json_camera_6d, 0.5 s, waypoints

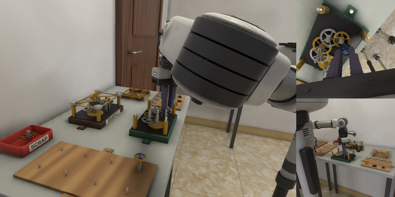R 64 19 618, -6 94 33, 88 -11 46, 15. Base. Camera 294, 6 -94 -33
{"arm": {"position": [0.064, 0.019, 0.618], "rotation": [-0.472, -0.316, 0.823, 0.880, -0.108, 0.463], "gripper": 0.015}, "base": [0.000, 0.000, 0.000]}

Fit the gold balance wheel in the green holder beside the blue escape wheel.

{"arm": {"position": [0.046, 0.007, 0.553], "rotation": [-0.707, -0.273, 0.652, 0.704, -0.193, 0.683], "gripper": 0.033}, "base": [0.000, 0.000, 0.000]}
